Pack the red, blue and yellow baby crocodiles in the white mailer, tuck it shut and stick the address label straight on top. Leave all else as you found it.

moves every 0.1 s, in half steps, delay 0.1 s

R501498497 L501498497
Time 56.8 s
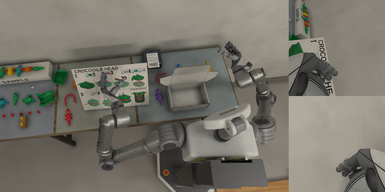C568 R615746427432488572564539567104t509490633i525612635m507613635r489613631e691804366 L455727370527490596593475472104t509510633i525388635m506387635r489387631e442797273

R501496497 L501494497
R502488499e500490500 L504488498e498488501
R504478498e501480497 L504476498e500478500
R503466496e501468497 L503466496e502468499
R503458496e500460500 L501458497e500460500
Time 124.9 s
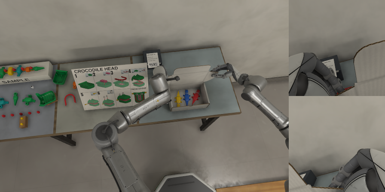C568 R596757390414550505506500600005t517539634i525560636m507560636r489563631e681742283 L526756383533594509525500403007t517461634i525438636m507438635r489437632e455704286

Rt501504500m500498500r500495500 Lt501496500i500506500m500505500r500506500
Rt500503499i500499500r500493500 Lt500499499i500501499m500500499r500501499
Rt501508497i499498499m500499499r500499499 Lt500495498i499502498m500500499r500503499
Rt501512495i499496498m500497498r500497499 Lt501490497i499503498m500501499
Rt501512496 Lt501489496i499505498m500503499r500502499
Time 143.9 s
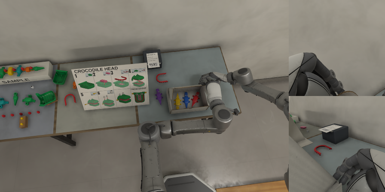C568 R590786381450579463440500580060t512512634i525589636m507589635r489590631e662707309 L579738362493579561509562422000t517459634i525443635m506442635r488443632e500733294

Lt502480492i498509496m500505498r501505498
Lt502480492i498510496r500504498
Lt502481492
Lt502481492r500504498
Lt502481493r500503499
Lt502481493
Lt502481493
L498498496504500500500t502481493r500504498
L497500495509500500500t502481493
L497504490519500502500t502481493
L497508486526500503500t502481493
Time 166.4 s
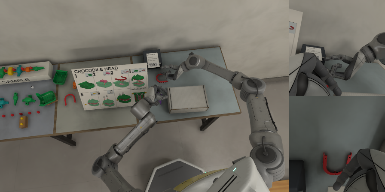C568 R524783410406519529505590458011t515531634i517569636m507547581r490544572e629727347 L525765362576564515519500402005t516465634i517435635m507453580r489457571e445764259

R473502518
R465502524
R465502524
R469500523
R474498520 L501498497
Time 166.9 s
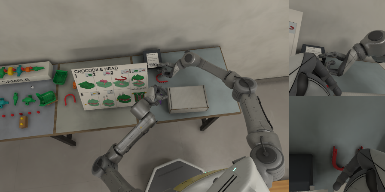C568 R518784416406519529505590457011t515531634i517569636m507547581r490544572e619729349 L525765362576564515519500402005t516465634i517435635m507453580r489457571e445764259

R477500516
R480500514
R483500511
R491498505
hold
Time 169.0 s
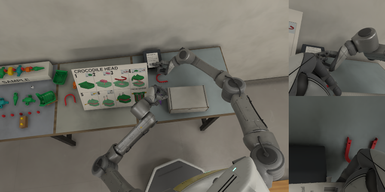C568 R511784421406519529505590458000t517543635i518557636m507547580r490544571e607730349 L525765362576564515519500402005t516465634i517435635m507453580r489457571e445764259

Rt501509497i502490497r500500497
R500492496t501509497m500500497r500500497
R500484496t501510497i501492497m500500497r500500497
R501474493t501509497m500500497r500500497
R501466488t501509497m500500497r500500497
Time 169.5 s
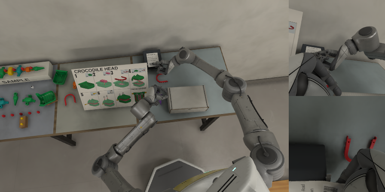C568 R511783421406519529505590458000t517543634i519555635m507547574r490544566e608729349 L525765362576564515519500402005t516465634i517435635m507453580r489457571e445764259

R503456483
R503448480t501509497m500500497r500501497
R502442477
R501442475t501509497m500500497r500501498
R507440470
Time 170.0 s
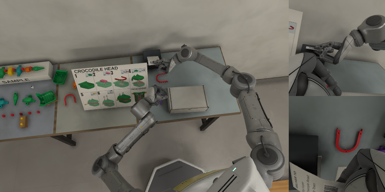C568 R512771417406519530505590458000t517543634i518555636m507547570r490545562e616722351 L525765362576564515519500402005t516465634i517435635m507453580r489457571e445764259

R516440461t501509497m500501498r499501499
R533452445
R552472431501500502500
R568488421
R574496416500500500500e594474473
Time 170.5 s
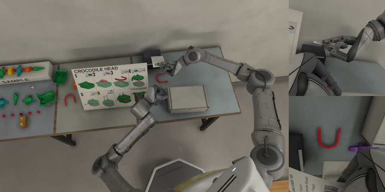C568 R520760404407518531504591458000t517543634i518555636m507548568r489546561e632713351 L525765362576564515519500402005t516465634i517435635m507453580r489457571e445764259

R575498413e591472467
R573500414500502500500e589480459
R574500416e585484455
R574500416e581482452
R576500415497500499500e578476449
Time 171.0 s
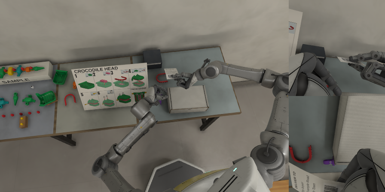C568 R540759383407518533503591459000t517543634i518555636m507548568r489546561e657706341 L525765362576564515519500402005t516465634i517435635m507453580r489457571e445763259

R574500416
R568498418500500500500
R563500425
R552500438500500500500
R535500458
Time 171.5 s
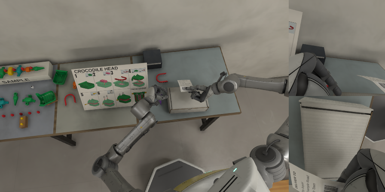C568 R558759363408518534503591458000t517543634i518555636m507548568r489546561e676698327 L525765362576564515519500402005t516465634i517435635m507453580r489457571e445764259

R518500478500500500500
R504498491
R500498496
hold
hold
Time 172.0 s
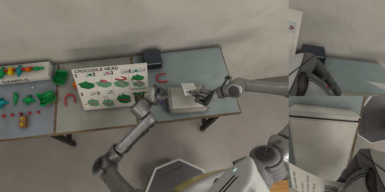C568 R562759359408518534503591458000t517543634i518555636m507548568r489546561e681696322 L525765362576564515519500402005t516465634i517435635m507453580r489457571e445764259

R500508496 L509500500
R499522494501498497500 L522506504
R500534491 L544514511e532508524
R500540491501498497500 L562518516
R503542492498498496500 L573522519
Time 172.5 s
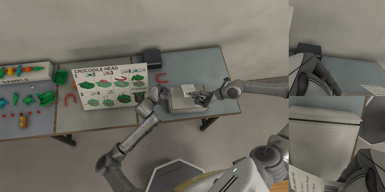C568 R562765358408519533504591458000t517543634i518555636m507548568r489546561e680698323 L532768364575564514519500402005t516465634i517435635m507453580r489457571e449765261

R501540493 L577524519
R498534492 L579526518
R499528494502500499500 L577524519500500500500
R500524496 L569526517
R498518496 L558526513
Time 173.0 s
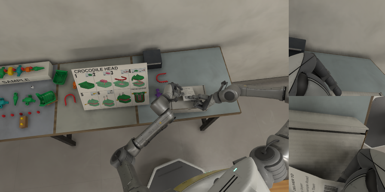C568 R563774357408521532506591458000t517543634i518555636m507548568r489546561e679704324 L552774370576564514518500402005t516465634i517435635m507453580r489457571e466770269

R498510496 L538526505
L520526499
L506524495e506506495
L504522494
Lt499505501
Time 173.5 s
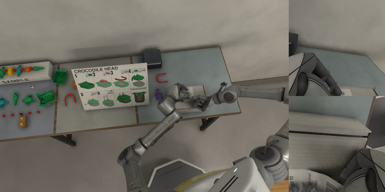C568 R563777357408521532506591458000t517544634i518556636m507548568r489546561e679706324 L559780371576564514518500402000t517460633i517435635m507453580r489457571e475772270

Lt499507502
Lt498510502
Rt500508497m500501499r500501499 Lt498511503
Rt500506498i501492498m500501500 Lt498513503
Rt500502499i500497499m500500501r501500500 Lt497514503
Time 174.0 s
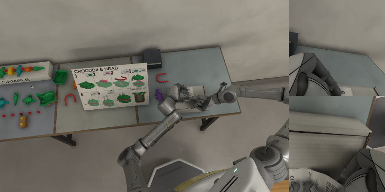C568 R562777356408521532506591458000t517544634i518557636m507549568r489546560e679706324 L560781371576564514518500402000t517458632i517435635m507453580r489457571e475772269

Rt500499500i500500499m500499501r500499501 Lt497515503
Ri500501500m500499500 Lt497515503
Rt500500499i500502500 Lt497516503
Ri500503500 Lt497516504
Rt500498500i500505500 Lt498511503
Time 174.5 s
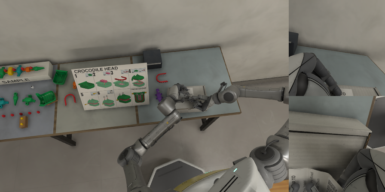C568 R563777357408521532506591458000t517540634i518557636m507548568r489546561e679706324 L560781371576564514518500402001t517461633i517435635m507453580r489457571e475772270

Rt499495500i499513500m500500503r500499503 Lt499500500i500504499m500500499r500499499
Rt499493500i498516499m500500506r500499506 L500510496t500494498i501508498m500500496r500500497
Rt499495500i498516498m500499504 Lt500496499i501506499
Rt500499500i499507497m500499507r501499506 Lt499504501i499496501m500500502r500500501
Ri499503498m500500506r501499504 Lt499507502m500500502
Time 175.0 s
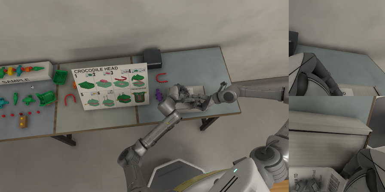C568 R562776357408521533506591458010t516534634i516573636m507547573r489545567e679705324 L560781371576564514518500402000t517459633i518441634m507453576r489457569e475773269

Ri499500498r500499503 Lt499508502m500500502
Rt500501500i499501500m500500502r500500502 Lt498509502i499495501m500500501
Ri499501500m500500502 Li499495501
Ri499500501 Lt498510502i499495501
Ri499500501 Lt498509502
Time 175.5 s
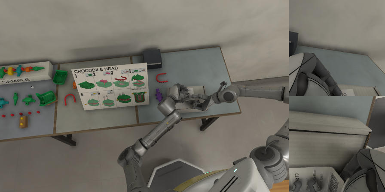C568 R562776357408521532506591458006t516535634i516569634m507547579r489544571e678705324 L560781371576564514518500402002t516463633i517435635m507453580r489457571e475773269

Ri499499501 Li499496501
Ri500498501 Lt498509502
Ri500497500
Ri500497500
Ri500497500 Lt498509502i499495501
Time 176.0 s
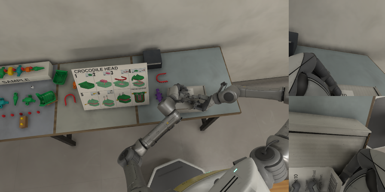C568 R563777357408521532506591458006t516535634i516568636m507547580r489544571e679705324 L560781371576564514518500402003t516463634i517435635m507453580r489457571e475773269

Ri500497500
hold
Lt498510502
R497498495i500497499 Li499496501
hold
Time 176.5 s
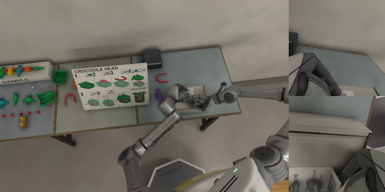C568 R563777356408521532506591458005t516535634i517566636m507547580r489544571e679705324 L560781371576564514518500402004t516464634i517434635m507453580r489457571e475773269

R499498494i500500499 Lt498510502
R499498494i500501500 Li499496501
R500498491
R500498491 Li499497501
R499498489
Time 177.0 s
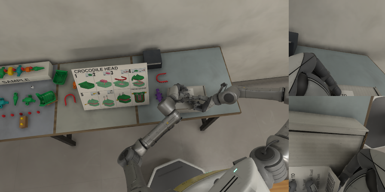C568 R563776355408521532506591458004t516535634i517565635m507547580r489544571e679705324 L560781371576564514518500402005t516465635i517434636m507453580r489457571e475773269

R499498489
R499498489
R499498489
R499498489
R499498489
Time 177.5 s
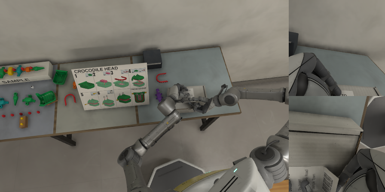C568 R563776353408521532506591458004t516535634i517565635m507547580r489544571e679704323 L560781371576564514518500402005t516465635i517434636m507453580r489457571e475773269

R498498492
R498498492
R499498489e499492503 Lt498508501
R499498489 Li499497500
R498498492
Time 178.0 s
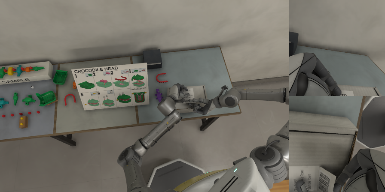C568 R563776351408521532506591458004t516535634i517565635m507547580r489544571e679703323 L560781371576564514518500402006t516465635i517434636m507453580r489457571e475772269

R498500492 Li499498500
R499498494
R499498494
hold
Lt499507502
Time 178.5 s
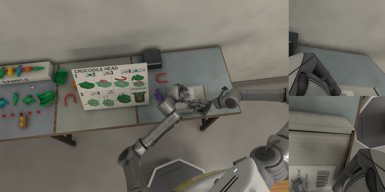C568 R563776349408521532506591458004t516535634i517565635m507547580r489544571e679702324 L560781371576564514518500402006t516465634i517434635m507453580r489457571e475772269

R499498498
hold
R500498496t500498500i500503500 L498506496t499507501
R502490490t499494500i499506500 L498494496496500502500i500500501
R506480486t498491500i499509500 L503482496494500501500
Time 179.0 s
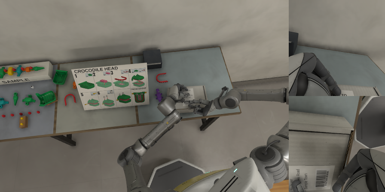C568 R563776349408521532506591458006t516534634i517567635m507547580r489544571e679702323 L560781371576564514518500402006t516465635i517433636m507453580r489457571e475772269

R523460497t498490500i499511500 L523482497501500502500t500503500
R543442514t498489500i500511500 L541490497509500500500t501496499i500501499
R557436525t499491500i500509500 L534508496509500500500t501494499i500501499
R555438528 L516518496503500501500t501495499
R539452525 L499516498493500499500
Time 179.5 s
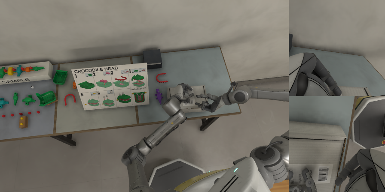C568 R573764352408521532506591458029t513520634i516582635m507547580r489544571e686694316 L566780371575564515518502402007t516467635i517434636m507453580r489457571e480773271

R522470516i500501500 L496502500487500497500
R511486508 L494492501t500499500
L487482497498500501500
L453482492507500501500e458496492
L421492491512500501500
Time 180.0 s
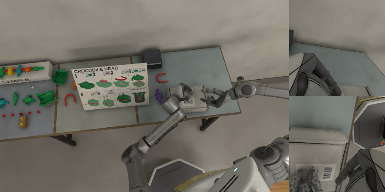C568 R578759356408521532506591458031t513518634i516583635m507547580r489544571e689689311 L565779371576564512518497402005t516464634i517435635m507453580r489457571e479772272

L434508493509500500500
L471518497
L497514499493500499500
L502504499487500500500
R499500498 L500492500t500501500
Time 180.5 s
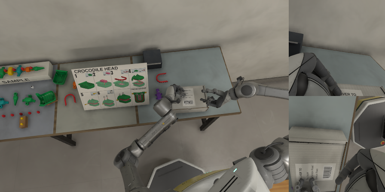C568 R578759355408521532506591458031t513518634i516583635m507547580r489544571e689689310 L554781370576564513518498402004t516464634i517435635m507453580r489457571e470772268

L502482495498500501500
L523476479504500500500
L542480459504500500500
L537492436504500500500e517528467
L517502427504500500500e501530453
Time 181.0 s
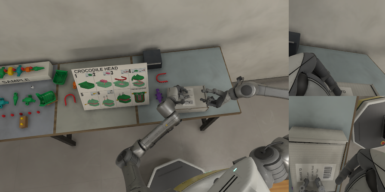C568 R577759355408521532506591458031t513518634i516583635m507547580r489544571e689689311 L560777365575564513518498402005t516465634i517434635m507453580r489457571e473773268

L501512445504500500500
L501516475504500500500
L501518493
L501518497
L499512498493502499500
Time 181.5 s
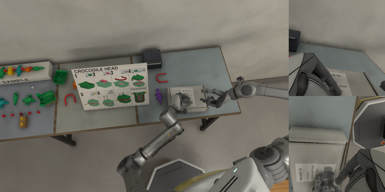C568 R577759355408521532506591458031t513518634i516583635m507547580r489544571e689689311 L561781356575564515519502402005t516465634i517434635m507453580r489457571e474778259

L497502499487500500500
L500492500491500500500
L504484500500500500500
L521482498507500501500
L537492497512500501500
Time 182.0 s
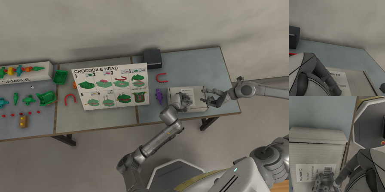C568 R577759355408521532506591458031t513518634i516583635m507547580r489544571e689689311 L562780357575565512518497402005t516464634i517434635m507453580r489457571e474777261

L532508497
L514518497502500499500
L500514500493500499500
L496504500487500497500e492488520
L496492500
